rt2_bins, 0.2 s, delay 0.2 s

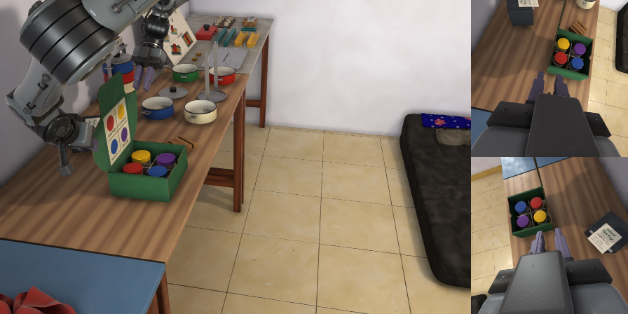R 394 -199 229, 9 71 -69, 99 -14 -1, 24. L 411 164 222, 4 -72 -69, -100 -6 1, 24. Base. Camera -86 1044 775, 12 -84 -53, -99 -15 0

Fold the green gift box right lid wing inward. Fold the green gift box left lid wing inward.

0 128 128 128 128 127 129 191 128 128 129 127 129 126 191 128 128 128
